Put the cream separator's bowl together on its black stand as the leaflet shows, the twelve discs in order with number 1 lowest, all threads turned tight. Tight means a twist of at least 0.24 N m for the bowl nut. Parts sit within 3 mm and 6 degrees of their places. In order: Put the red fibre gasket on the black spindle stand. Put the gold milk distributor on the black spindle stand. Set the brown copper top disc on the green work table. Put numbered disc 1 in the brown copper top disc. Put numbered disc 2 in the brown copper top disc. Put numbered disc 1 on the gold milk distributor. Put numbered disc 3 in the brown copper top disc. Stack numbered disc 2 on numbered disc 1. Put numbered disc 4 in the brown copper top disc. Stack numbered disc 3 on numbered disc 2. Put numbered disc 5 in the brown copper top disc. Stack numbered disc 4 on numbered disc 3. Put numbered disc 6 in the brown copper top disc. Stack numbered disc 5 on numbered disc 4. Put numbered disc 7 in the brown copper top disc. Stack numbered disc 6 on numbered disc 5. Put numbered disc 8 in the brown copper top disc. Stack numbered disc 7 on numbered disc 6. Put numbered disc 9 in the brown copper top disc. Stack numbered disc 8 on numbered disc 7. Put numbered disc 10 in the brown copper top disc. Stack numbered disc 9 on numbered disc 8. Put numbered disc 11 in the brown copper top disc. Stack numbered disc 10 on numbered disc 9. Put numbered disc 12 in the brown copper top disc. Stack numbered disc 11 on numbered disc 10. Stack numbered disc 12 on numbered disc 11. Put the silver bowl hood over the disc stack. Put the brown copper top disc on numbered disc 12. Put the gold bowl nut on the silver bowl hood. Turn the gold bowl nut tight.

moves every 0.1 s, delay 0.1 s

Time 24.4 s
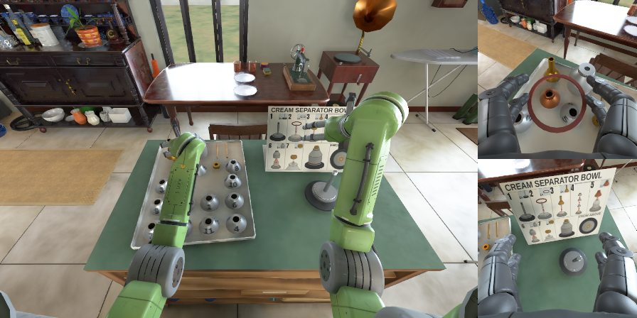C545 R577597373514572568598501479126t518426647i518574647m482574647r482426647e558610281 L446631399464557574590500544090t518553646i518447646m482445646r482554646e457620279

R553510493502514499500 L556496487500512500500m500533497
R551512482501513499500 L556496487500512499500
R548513473500513499500 L556497487500512499500r500467497
R544514468500512499500 L556497487500512500500
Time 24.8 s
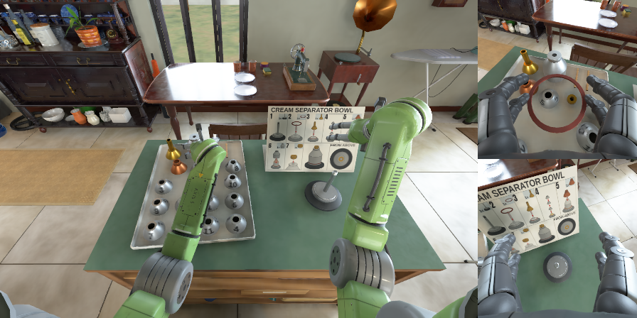C545 R599601369527571565592501461126t518426647i518574647m482574647r482426647e563612277 L469630394477557579596500528090t518553646i518447646m482446646r482554646e462621275

R541514465500511499500 L555497487500512500500m500534497
R540514464500510500500e507513481 L555497488500512499500
R540513464500511500500e507514484 L555497488500511499500r500466497e507500500
R540513464500511499500 L555497488499511500500
